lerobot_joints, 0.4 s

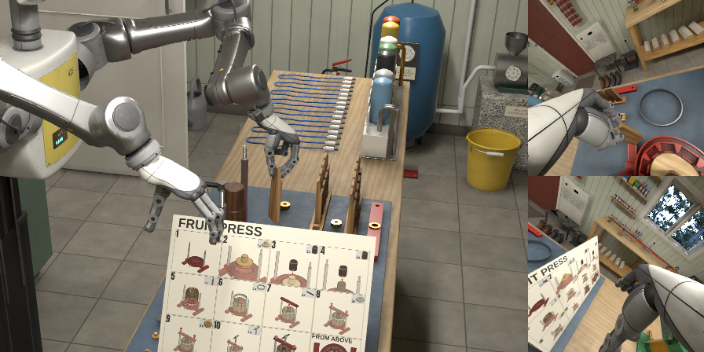R joints -6 134 -4 129 85 -29 57, 536 -426 362, 0 0 -100, 100 0 0, 104, tips 9 -10 133, 25 112 135, 7 113 135, -11 113 131. L joints 92 46 -87 116 71 -88 121, 622 76 247, -16 -10 -98, -85 -49 19, 4, tips 17 -44 134, 26 -64 134, 6 -64 132, -11 -44 71. Torso joints 833. Base. Camera 898 -1660 1110, -15 88 -45, 98 18 2
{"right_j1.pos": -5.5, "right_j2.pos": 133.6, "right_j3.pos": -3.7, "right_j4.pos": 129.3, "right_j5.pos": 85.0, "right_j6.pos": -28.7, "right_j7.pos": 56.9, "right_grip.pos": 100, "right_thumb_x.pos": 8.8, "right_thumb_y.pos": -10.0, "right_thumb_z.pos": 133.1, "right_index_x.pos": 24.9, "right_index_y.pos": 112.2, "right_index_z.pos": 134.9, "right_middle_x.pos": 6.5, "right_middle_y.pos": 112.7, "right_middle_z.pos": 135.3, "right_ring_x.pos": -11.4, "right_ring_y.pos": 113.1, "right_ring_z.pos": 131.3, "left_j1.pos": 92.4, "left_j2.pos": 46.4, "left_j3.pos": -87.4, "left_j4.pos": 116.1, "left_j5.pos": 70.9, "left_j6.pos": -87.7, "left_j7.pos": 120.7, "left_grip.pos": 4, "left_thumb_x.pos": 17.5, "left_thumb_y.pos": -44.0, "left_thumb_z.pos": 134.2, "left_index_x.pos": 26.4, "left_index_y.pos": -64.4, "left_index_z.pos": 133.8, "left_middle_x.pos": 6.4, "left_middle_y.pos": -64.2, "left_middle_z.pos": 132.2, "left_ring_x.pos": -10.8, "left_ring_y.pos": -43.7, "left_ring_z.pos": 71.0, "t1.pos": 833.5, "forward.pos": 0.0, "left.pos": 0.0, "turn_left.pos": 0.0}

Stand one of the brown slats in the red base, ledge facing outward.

{"right_j1.pos": -5.4, "right_j2.pos": 133.8, "right_j3.pos": -3.6, "right_j4.pos": 129.3, "right_j5.pos": 85.3, "right_j6.pos": -28.7, "right_j7.pos": 56.9, "right_grip.pos": 100, "right_thumb_x.pos": 8.8, "right_thumb_y.pos": -9.9, "right_thumb_z.pos": 133.1, "right_index_x.pos": 24.9, "right_index_y.pos": 112.2, "right_index_z.pos": 134.9, "right_middle_x.pos": 6.5, "right_middle_y.pos": 112.7, "right_middle_z.pos": 135.4, "right_ring_x.pos": -11.4, "right_ring_y.pos": 113.0, "right_ring_z.pos": 131.4, "left_j1.pos": 92.9, "left_j2.pos": 42.0, "left_j3.pos": -87.5, "left_j4.pos": 117.0, "left_j5.pos": 73.4, "left_j6.pos": -91.1, "left_j7.pos": 131.3, "left_grip.pos": 0, "left_thumb_x.pos": 24.0, "left_thumb_y.pos": -73.6, "left_thumb_z.pos": 120.4, "left_index_x.pos": 23.7, "left_index_y.pos": -51.2, "left_index_z.pos": 128.6, "left_middle_x.pos": 6.1, "left_middle_y.pos": -53.0, "left_middle_z.pos": 126.8, "left_ring_x.pos": -10.8, "left_ring_y.pos": -43.6, "left_ring_z.pos": 70.5, "t1.pos": 832.5, "forward.pos": 0.1, "left.pos": -0.1, "turn_left.pos": 0.0}
